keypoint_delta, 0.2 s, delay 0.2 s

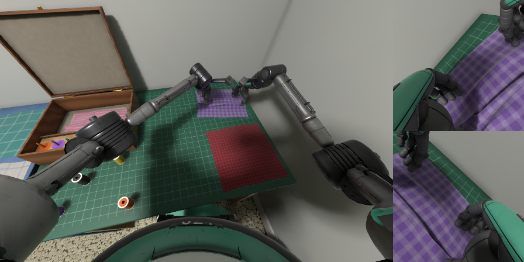R 214 459 514, -2 100 -3, -34 2 94, 55, tips 15 12 125, 21 81 126, 4 82 125, -12 82 122, -28 84 109. L 48 457 508, 3 100 -2, -13 -2 -99, 51, tips 15 -14 124, 21 -80 125, 4 -80 125, -13 -80 122, -28 -82 109. Base. Head 0 48. Camera 482, 0 82 57, 100 0 0

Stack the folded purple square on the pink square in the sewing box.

R500506500502500497499499505t500500499i500500500m500500500r500500500l500500500 L500506500499500496500500505t500500500i500500500m500500500r500500500l500500500 B500500500
